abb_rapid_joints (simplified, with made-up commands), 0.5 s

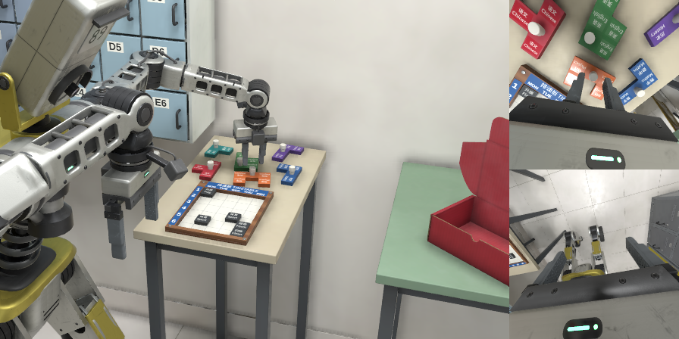R joints 130 48 -94 121 -53 98 -105, 303 -158 1110, 0 0 -100, 0 -100 0, 110. L joints 89 101 -102 87 81 -80 -73, 262 639 860, -9 15 -99, 87 49 0, 34. Torso joints 377. Base. Camera 747 -1018 1709, -25 86 -45, 96 29 2
T_ROB_R: MoveAbsJ [130.4,47.5,-94.2,121.3,-53.3,97.6,-104.7], v10, fine, tool0;
T_ROB_R: g_MoveTo 110.0;
T_ROB_L: MoveAbsJ [89.3,101.0,-101.8,86.7,81.2,-80.3,-73.0], v10, fine, tool0;
T_ROB_L: g_MoveTo 34.0;
Set_torso [377.2];
Set_base [0.0,0.0,0.0];

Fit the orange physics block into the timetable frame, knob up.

T_ROB_L: MoveAbsJ [86.7,99.2,-105.5,84.8,82.4,-74.3,-71.8], v60, fine, tool0;
